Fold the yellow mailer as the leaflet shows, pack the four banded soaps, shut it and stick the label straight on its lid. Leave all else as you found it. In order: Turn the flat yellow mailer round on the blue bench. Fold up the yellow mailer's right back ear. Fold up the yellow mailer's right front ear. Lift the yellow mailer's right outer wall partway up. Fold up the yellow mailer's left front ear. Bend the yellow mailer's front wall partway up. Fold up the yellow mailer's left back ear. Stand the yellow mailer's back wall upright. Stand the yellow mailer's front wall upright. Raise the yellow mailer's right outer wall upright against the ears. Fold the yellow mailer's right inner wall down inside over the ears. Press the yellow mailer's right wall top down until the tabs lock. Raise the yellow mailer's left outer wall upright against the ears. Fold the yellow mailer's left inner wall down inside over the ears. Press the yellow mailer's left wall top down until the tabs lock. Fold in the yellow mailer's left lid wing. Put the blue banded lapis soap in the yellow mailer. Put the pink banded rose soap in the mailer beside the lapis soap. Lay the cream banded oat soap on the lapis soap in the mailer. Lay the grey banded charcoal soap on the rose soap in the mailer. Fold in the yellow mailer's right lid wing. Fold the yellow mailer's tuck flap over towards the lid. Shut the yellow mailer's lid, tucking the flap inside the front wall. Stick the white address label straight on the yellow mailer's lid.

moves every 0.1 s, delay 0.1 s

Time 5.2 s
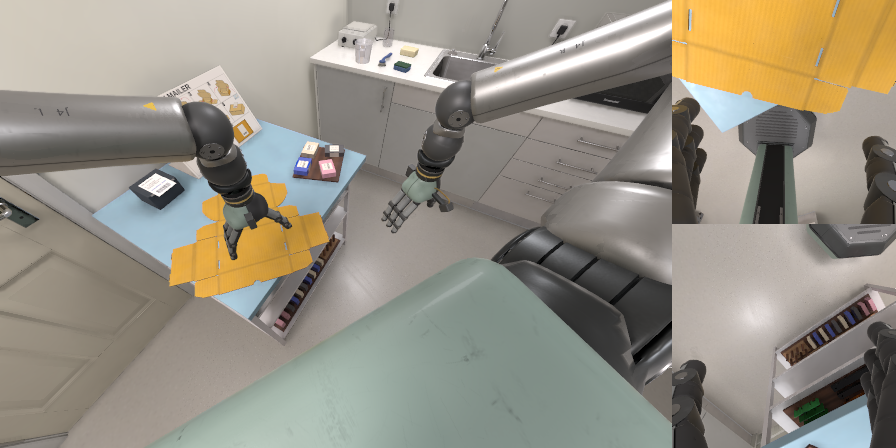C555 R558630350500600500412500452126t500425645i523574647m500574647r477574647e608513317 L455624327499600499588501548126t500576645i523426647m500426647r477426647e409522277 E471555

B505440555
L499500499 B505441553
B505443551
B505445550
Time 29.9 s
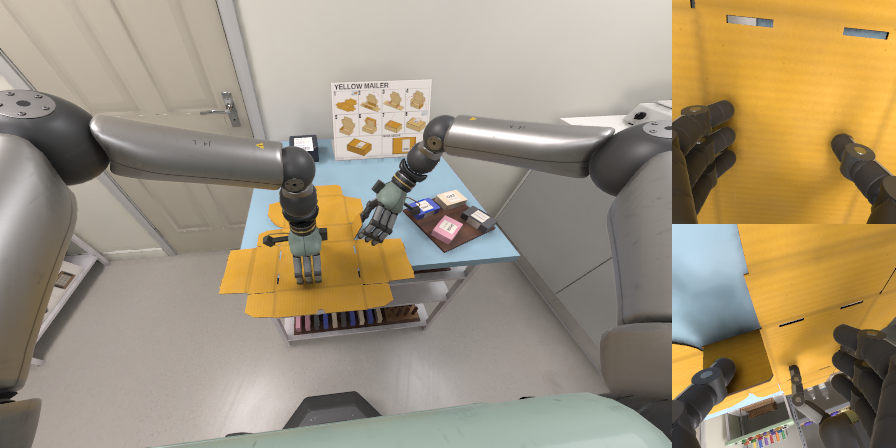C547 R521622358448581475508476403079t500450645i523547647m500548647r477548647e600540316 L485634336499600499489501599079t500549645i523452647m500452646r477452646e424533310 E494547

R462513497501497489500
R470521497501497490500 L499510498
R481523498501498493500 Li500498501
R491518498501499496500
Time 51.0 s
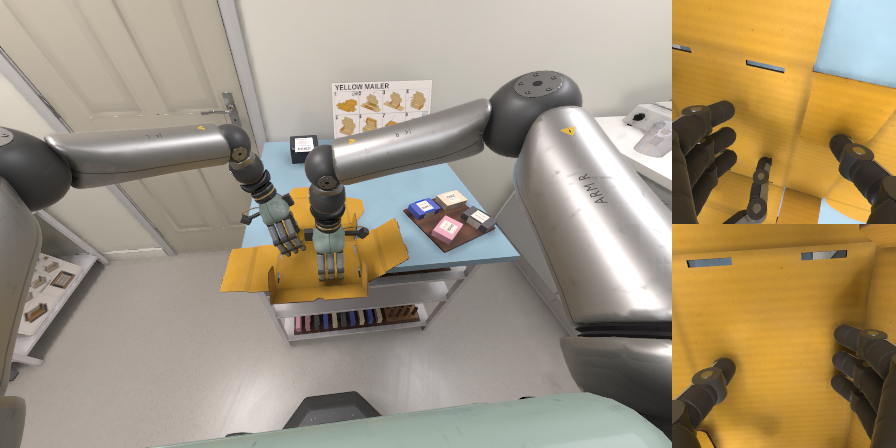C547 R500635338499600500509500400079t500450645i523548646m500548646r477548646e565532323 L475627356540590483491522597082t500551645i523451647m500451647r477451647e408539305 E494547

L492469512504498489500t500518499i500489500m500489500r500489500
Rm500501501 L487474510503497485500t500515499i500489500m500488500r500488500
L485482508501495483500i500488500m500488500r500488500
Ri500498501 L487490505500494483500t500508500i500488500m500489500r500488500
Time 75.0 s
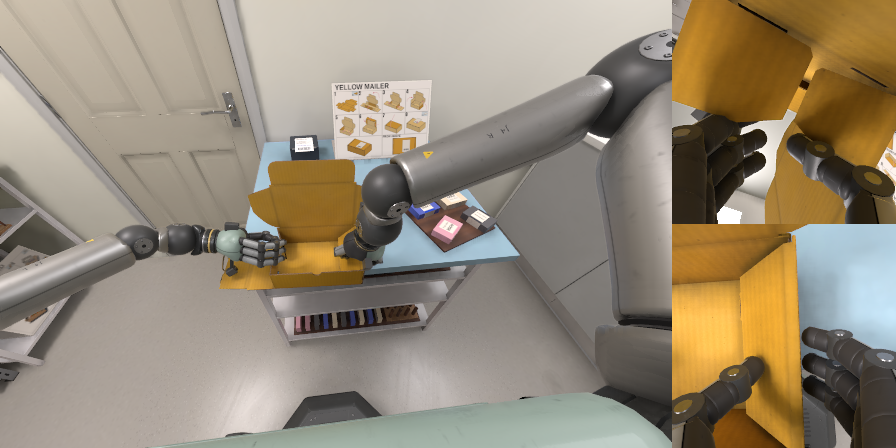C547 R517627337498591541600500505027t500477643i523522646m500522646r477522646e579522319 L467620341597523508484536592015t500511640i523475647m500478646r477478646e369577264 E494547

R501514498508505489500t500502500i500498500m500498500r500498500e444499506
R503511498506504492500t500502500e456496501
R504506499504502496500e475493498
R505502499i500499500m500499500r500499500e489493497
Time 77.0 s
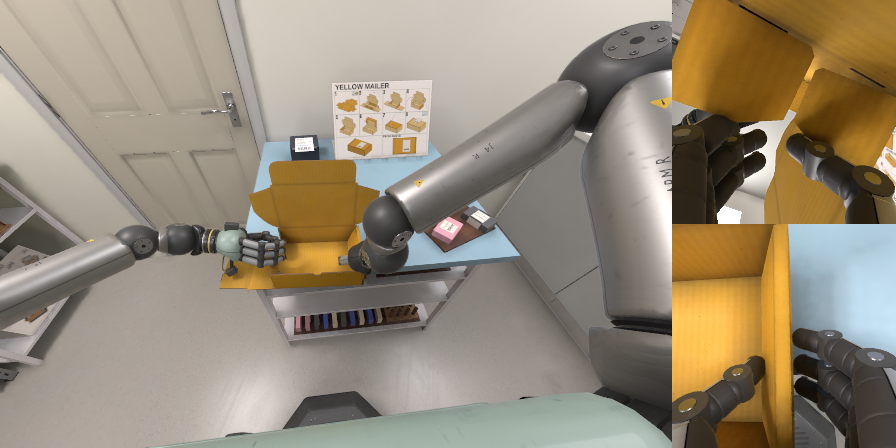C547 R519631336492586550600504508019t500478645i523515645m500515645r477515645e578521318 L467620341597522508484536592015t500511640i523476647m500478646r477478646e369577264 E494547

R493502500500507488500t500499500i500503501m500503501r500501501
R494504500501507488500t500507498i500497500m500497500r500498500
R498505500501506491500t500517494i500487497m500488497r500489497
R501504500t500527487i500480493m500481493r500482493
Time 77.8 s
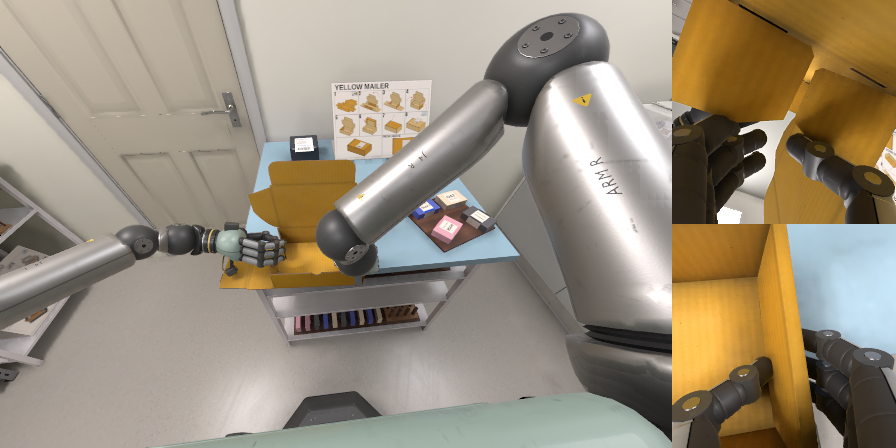C547 R519632336511586550599488499006t500487641i523511644m500511644r477510644e559520319 L467620341597523508484536592015t500511640i523476646m500478646r477478646e369577264 E494547

R502500499499498504500t500519491i500487495m500487495r500488496
R503499499499496507500
R503498499499494510500
R503497498499493511500t500520490i500488496m500489496r500489496
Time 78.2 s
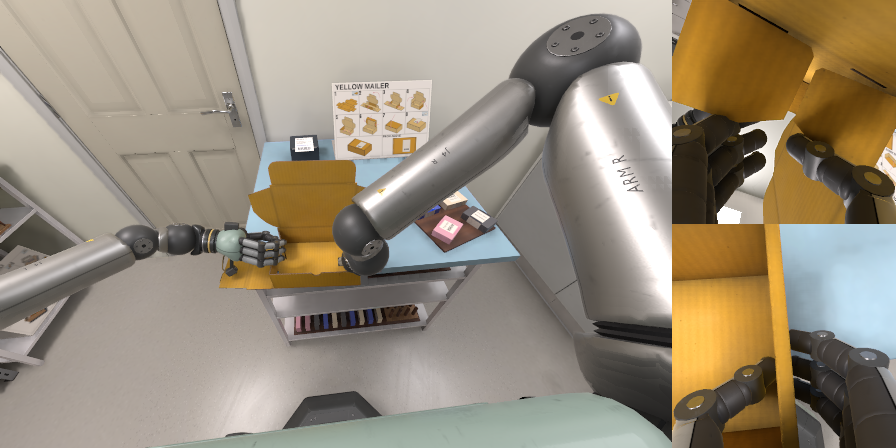C547 R520632336500587550600497504003t500487642i523509644m500509644r477508644e571520319 L467620341597523508484536592015t500511640i523476646m500478646r477478646e369577264 E494547

R503496498499494511500t500520490i500489496r500490496
R503496498499494511500e551506490
R503496498499494509500t500523488
R502497499500497505500t500524487i500490496r500490496
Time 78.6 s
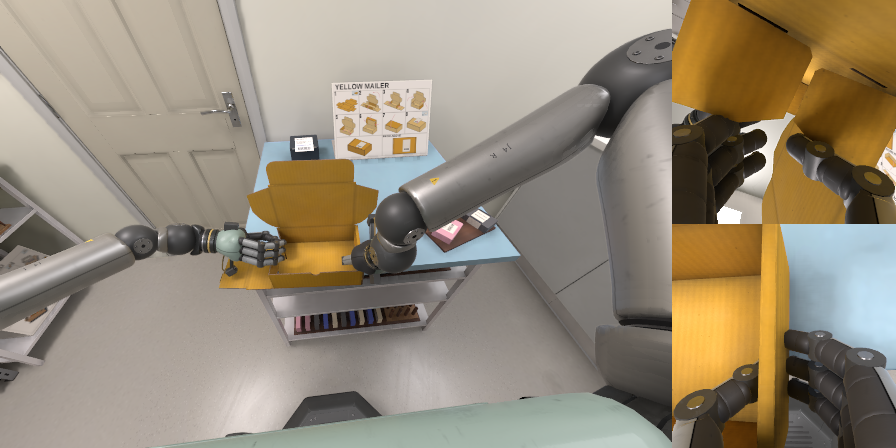C547 R520630336483586548598512513004t500485643i523508644m500507643r477507644e590523316 L467620341597523508484535592015t500511640i523476646m500478646r477478646e368577263 E494547

R501499499500499502500t500525487
hold
hold
R501501499 L499493501
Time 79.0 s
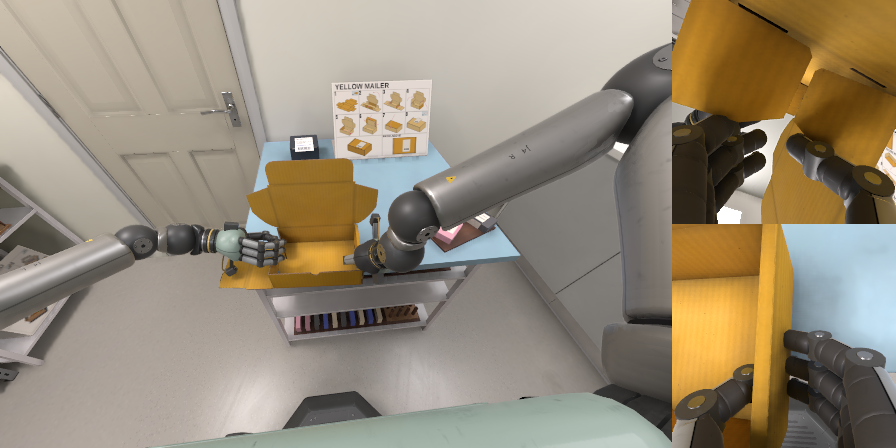C547 R521630336481585548598514514004t500486643i523508644m500507644r477507644e592523315 L467620341597523508484535592015t500511640i523476646m500478646r477478646e369577264 E494547

R502502499t500522489i500492497m500492497r500492497 L500478501502500502500t500508504i500505500m500503500r500504500
R501501499t500520491i500493498m500493498r500494498 L505475502506502504500t500499501i500507499m500506499r500507499
Rt500516492i500494498m500495498r500495498 L510482500510503506500t500488496i500510498m500509498r500510498
Rt500513495i500496499m500496499r500496499 L513489500512504507500t500502501i500499500m500499500r500499500
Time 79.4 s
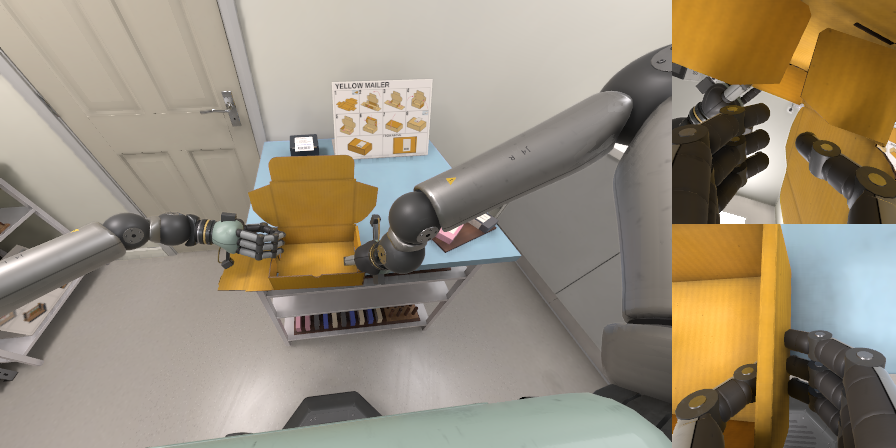C547 R521631335481586548598514514004t500486644i523508644m500508644r477508644e593524314 L468612341596527508484530594018t500517644i523481646m500482646r477482646e368573262 E494547

R501500499t500509496i500497499m500497499r500497499 L508495500508503505500t500502502i500500501m500500501r500499501
Rr500497499 L503499500t500502503i500502502m500502502r500501502
Rm500497499 Li500503501m500503501r500503501
Rt500510496i500496499m500496499r500496499 Lt500496501i500505500m500505500r500504500
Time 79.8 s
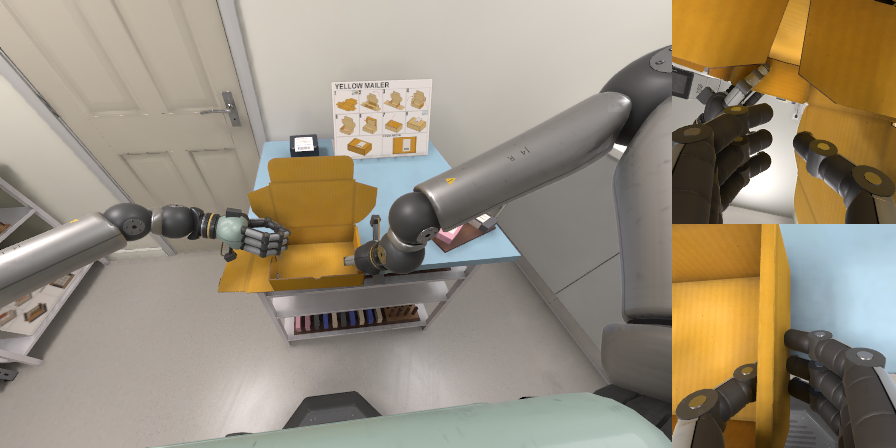C547 R521631335481586548598514514005t500486644i523509645m500508644r477508644e593524315 L471611342595531508486520597014t500516645i523484647m500485647r477484647e368571265 E494547

Lt500496501i500506500m500506500r500505500
L503498498502501501500t500495500i500506500r500505500
R500499499 L506496498505502503500t500494500i500506500m500505500r500505500
L509495499508503505500t500494500i500506500m500506500r500505500
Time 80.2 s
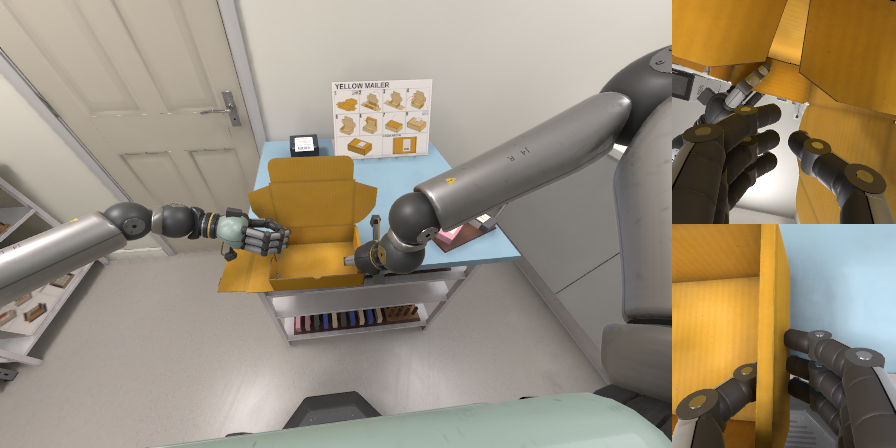C547 R521631335481586548598514514005t500485644i523508645m500508645r477508645e592524315 L472610341594533507487517598004t500511645i523490647m500490647r477490647e368570265 E494547

R500499499 L512495500511504508500t500494500i500506500m500506500r500505500
L515494501514505510500r500505500
L516494501514506510500t500492496i500505498m500505498r500504498
L515495501514506510500t500495498i500502499m500504498r500502499
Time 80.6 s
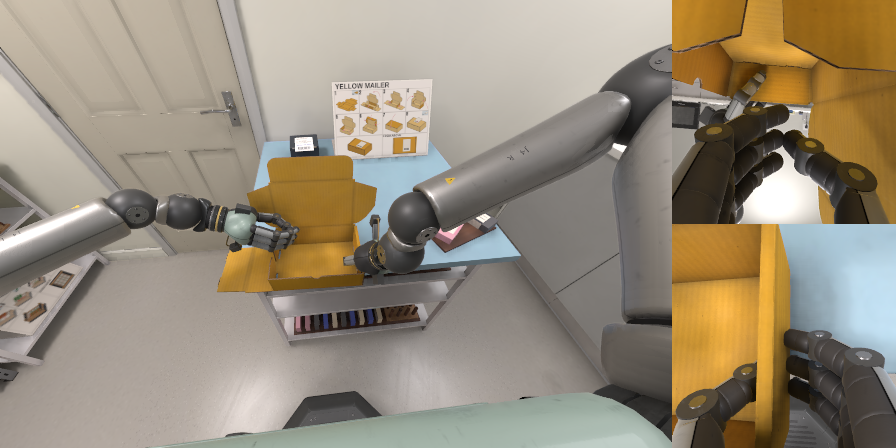C547 R521631335481586548598514514005t500485644i523508645m500508645r477508645e592524315 L477608342590543508493497600000t500507646i523496647m500493648r477495646e370567270 E494547

L515495501514505510500t500496498
L515495501514505510500t500496499i500501500
L515495501513505510500
L515495501514505510500
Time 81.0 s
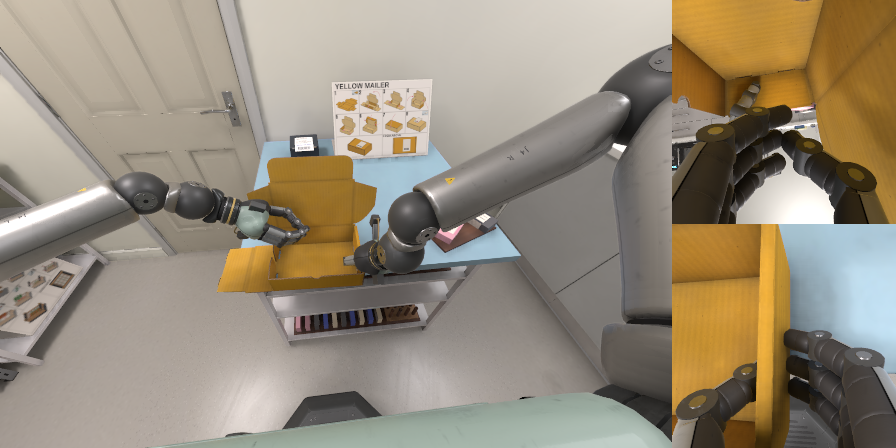C547 R521631335481586548598514514005t500485644i523508645m500508645r477508645e592524315 L484607343583554511503475597000t500506645i523497646m500492648r477496646e373563276 E494547

L515495501514506510500t500497499
L514495500513506510500t500498499m500504499
L514495501513505510500i500499500
L515496500513505509500e510487515
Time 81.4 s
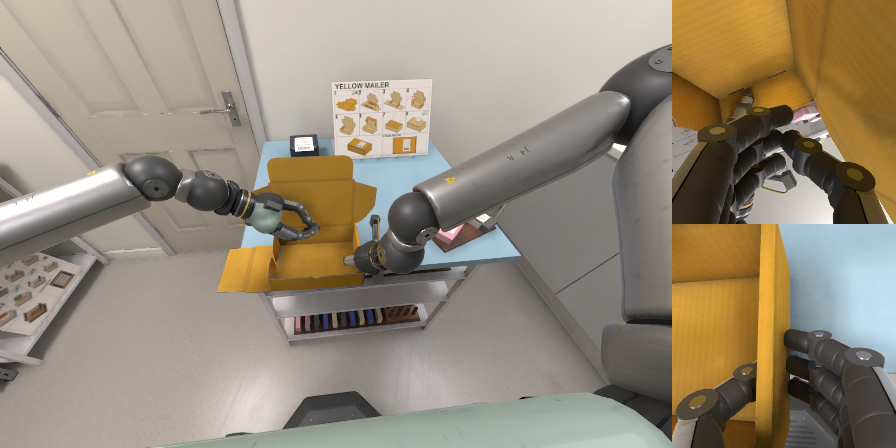C547 R521631335481586548598514514005t500485644i523508645m500508645r477508645e592524315 L489605344576563516516457589000t500506645i523498646m500492648r477496646e377559282 E494547

L515495500514505509500
L515495501513505509500
L515496501512504509500t500498498
L515498501511504508500
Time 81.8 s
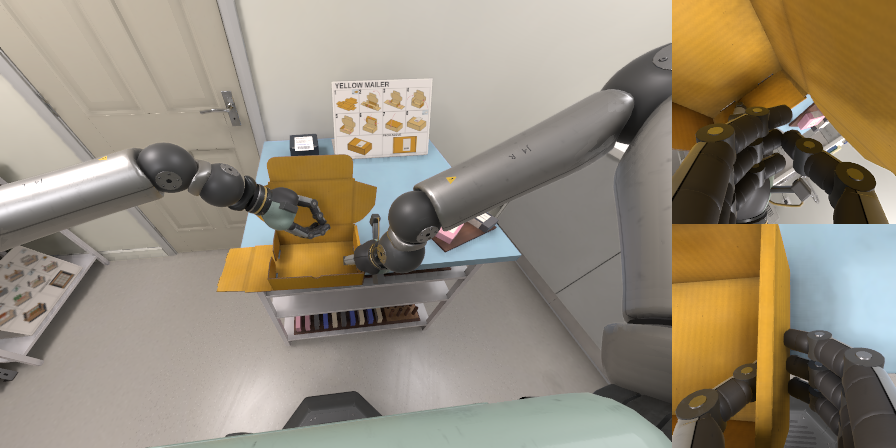C547 R521630335481586548598514514005t500485644i523508645m500508645r477508645e592523314 L496603345568569524529444577000t500507645i523497646m500492648r477496646e382553288 E494547

L515498501509504507500t500497498
L523501502508503506500i500501500m500504498
L536505505508503505500
L546509508506502504500
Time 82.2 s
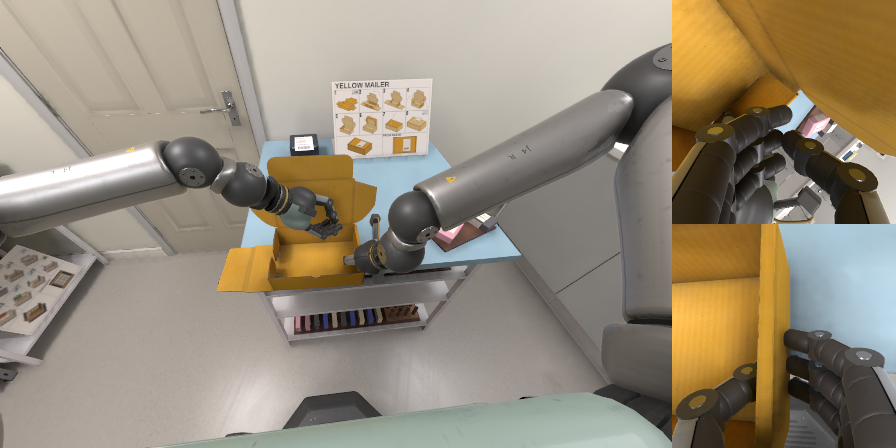C547 R521630335481586548598514514005t500485644i523508645m500508645r477508645e592523315 L506605347563572530539437568000t500507645i523497646m500493647r477496646e392551296 E494547

L548511509
L538509507
L517504502
L502500499
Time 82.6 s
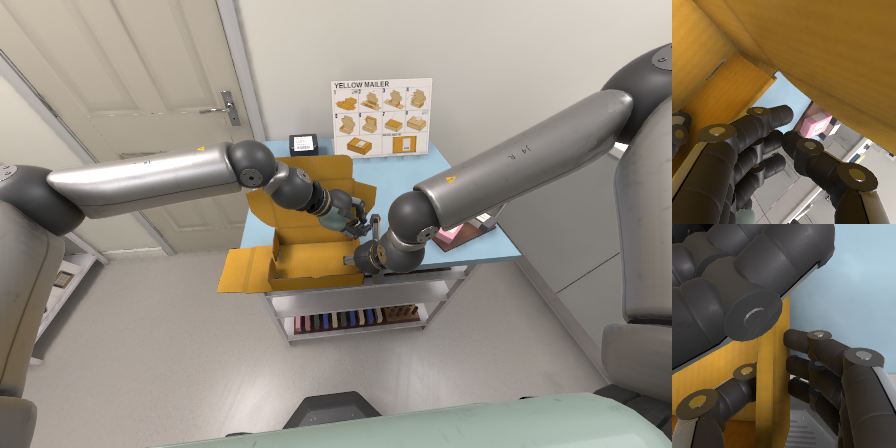C547 R520630335481586548598514514005t500485644i523508645m500508645r477508645e591523314 L521608350562572531541437566000t500507645i523498646m500493647r477496646e405552304 E494547

hold
R499499498
Lm500503499
hold
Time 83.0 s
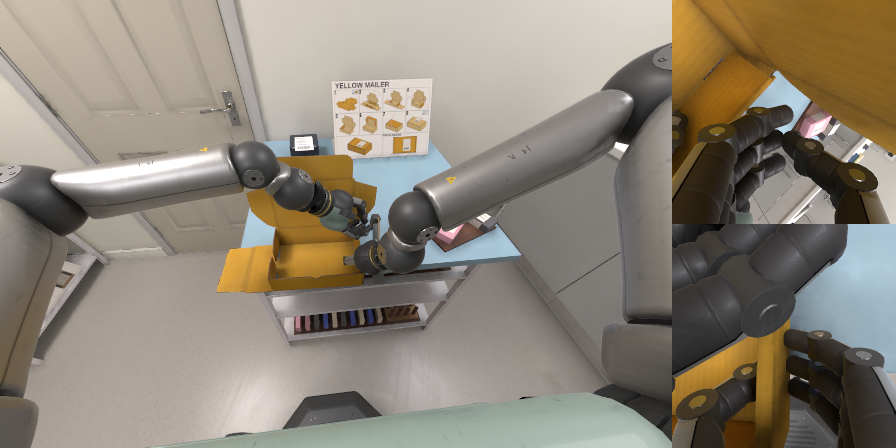C547 R521630335481586548598514514005t500485644i523508645m500508645r477508645e592523314 L521608350562572531541437566000t500507645i523498646m500493647r477496646e405553305 E494547

L500498498
hold
hold
hold
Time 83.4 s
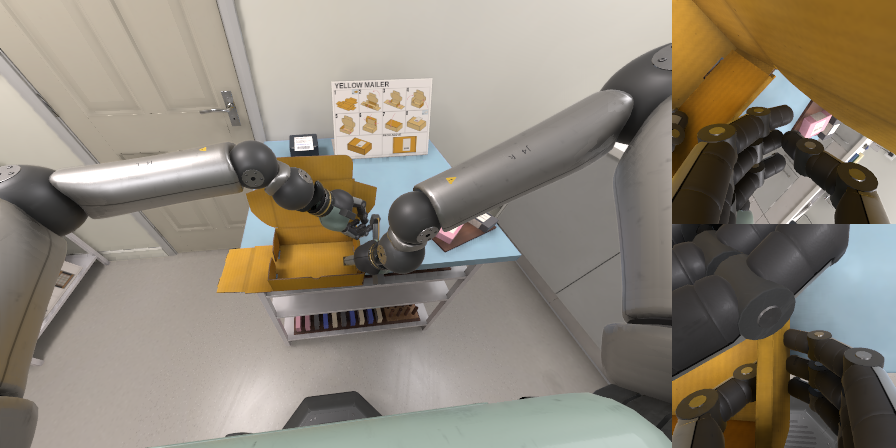C547 R520630335481586548598514514005t500485644i523508645m500508645r477508645e592523314 L521608349562572531540437566000t500507645i523498646m500493647r477496646e405552305 E494547

Rt500517493i500493498m500493498r500493498 L505507501500498500500
Rt500519491i500492497m500492497r500492497 L510514502500496500500e511506506
Rr500491497 L508515500e507508505
Rt500519490i500491496m500491496 L502512499e502509501
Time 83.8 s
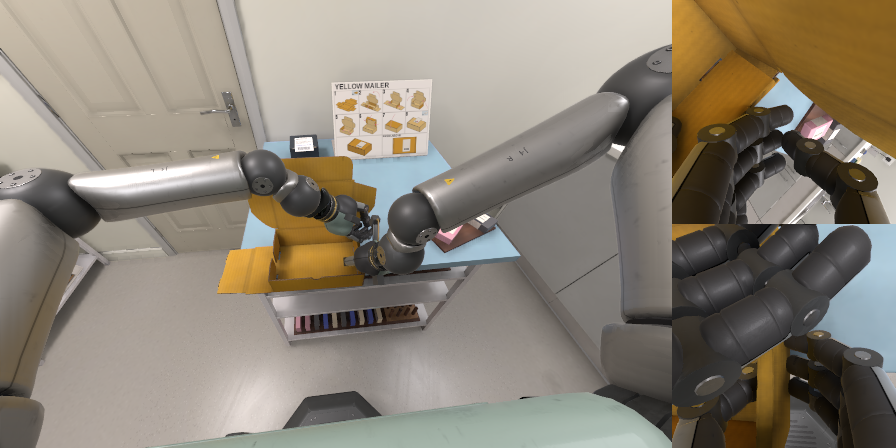C547 R520631335481586548598514514004t500486644i523508645m500508645r477508645e592524315 L524614350561572533538437567000t500507645i523498646m500493647r477496646e408555306 E494547

R499501499t500521490i500490496m500490496r500490496 L497512498e499509499
R499501499t500523488i500489496m500489496r500488495 L496510498e496505499
R500503499t500519491i500491497m500491497r500491496 L497513498
R500505499500500500500t500522489i500490496m500490496r500489496e502510503 L497515499
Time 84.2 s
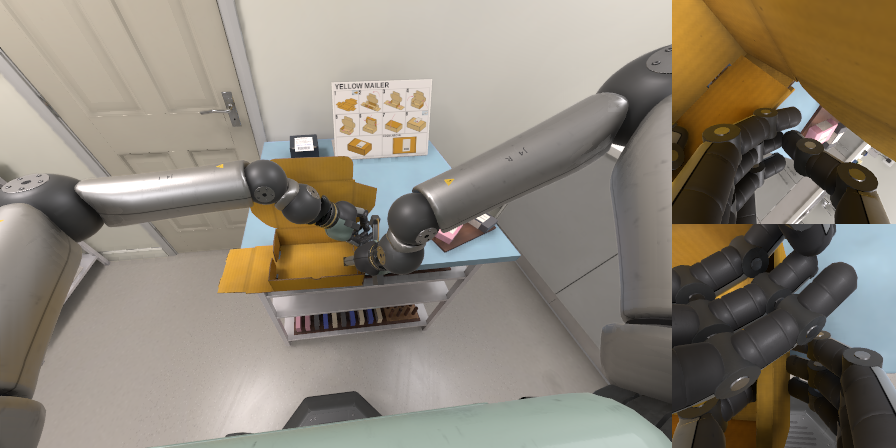C547 R521631335481585549598514514004t500486644i523508645m500508645r477508645e592524315 L523616350561572534538436567000t500507645i523505643m500494647r477496646e407556306 E494547

R500507499t500525487i500488495m500488495r500488495e503515505 L497516500t500497498m500501499
R500508499t500527484i500487494m500487494r500486494e504516504 L497517500
Re503511502 L498517501t500496498
Rt500528484r500488495 Lt500496498m500497500
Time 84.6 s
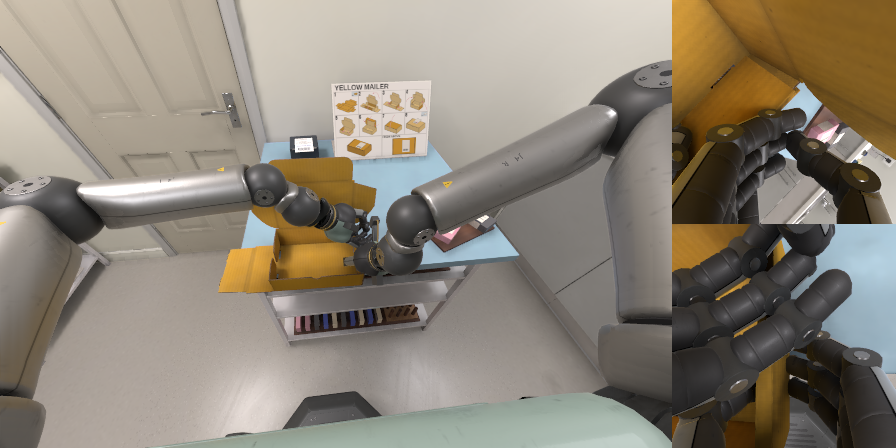C547 R520632336481585549598514514003t500486644i523507645m500507644r477507645e593528317 L523617351561572534538436567000t500510645i523508642m500497646r477496646e407558307 E494547

Rm500488495
L498516501500500500500
Lt500496498m500495501
hold
Lt500496498
R500509499 L497519501t500497498m500494501
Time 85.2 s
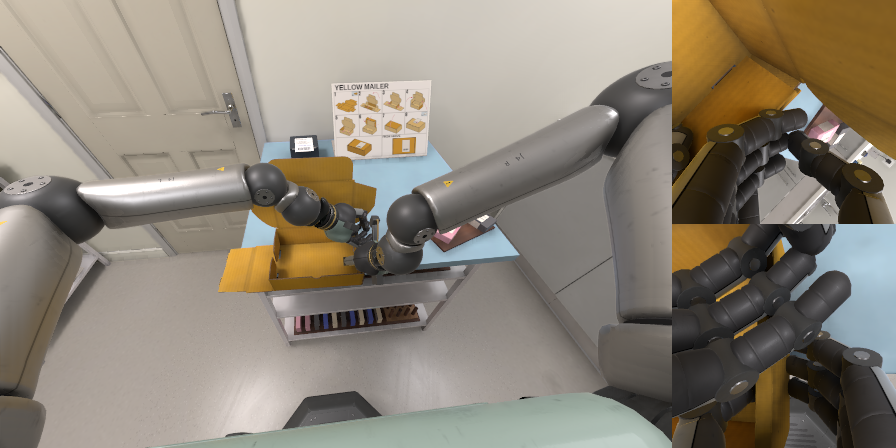C547 R521632336481585549598514514003t500486644i523507645m500507644r477507645e593528317 L523617351561572534538436567000t500511645i523508641m500498645r477496646e407557307 E494547

R500511499 L497522501
L497523501
R500511499 Lt500496498m500492502
Lt500496498
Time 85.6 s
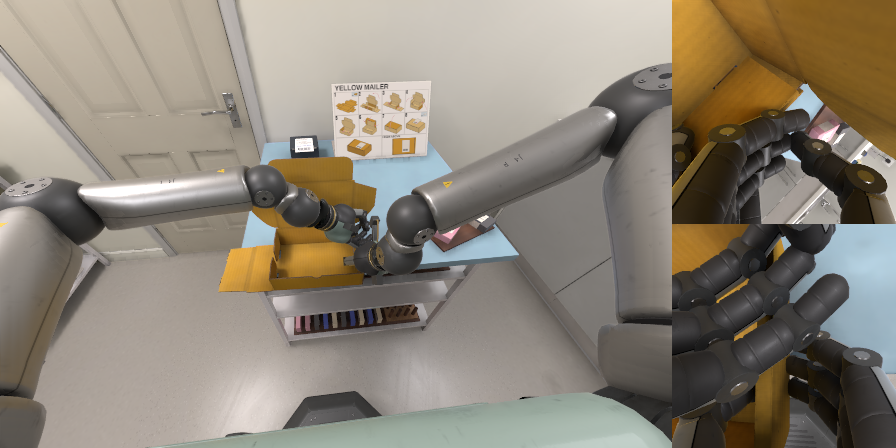C547 R521632337481585550598514514003t500486644i523507645m500507644r477507644e594529318 L523618351561571534537436567000t500513645i523510640m500500644r477496646e407558308 E494547

Lt500496498m500490503
Lt500496498
Lt500497498m500489503
L497522502
R500512499 L497523502
R500513499 L497524502
